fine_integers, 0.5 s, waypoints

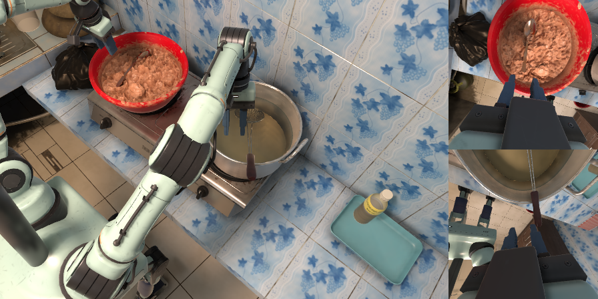R 394 -168 407, -27 -30 -92, 62 -78 8, 30. L 390 329 360, 17 1 -99, 11 -99 1, 34. Camera -25 -433 1169, 41 28 -87, 64 -76 5
39417,-16758,40703,27403,9227,-5286,3004,39045,32874,36023,-31248,-1801,-2646,3400

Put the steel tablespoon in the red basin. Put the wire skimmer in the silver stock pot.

38592,-17063,41507,27385,9192,-5680,3004,39084,32865,36014,-31245,-1799,-2646,3400
